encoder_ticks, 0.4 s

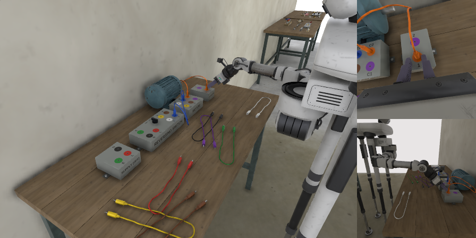R joints 95 90 -91 82 -76 45 -19, 742 -481 92, 71 0 -70, 0 -100 1, 24. Torso joints 594. Base. Camera 232 741 646, 44 -73 -52, -86 -52 0
3133,3076,1010,2981,1180,2559,1826,24,594,0,0,2048

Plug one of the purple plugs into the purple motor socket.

3196,3067,1067,3048,1255,2646,1696,24,594,0,0,2048
